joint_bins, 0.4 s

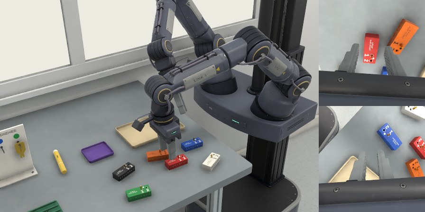R joints -12 32 15 99 2 47 71, 436 29 99, -3 49 -87, 74 60 31, 18. L joints -12 55 -3 53 -18 82 5, 603 141 65, -11 2 -99, -17 -99 0, 44. Torso joints 410. Camera 1216 872 784, -54 -67 -50, -77 64 -3

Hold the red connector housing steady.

128 128 128 128 128 128 128 42 130 131 128 135 127 118 127 101 128
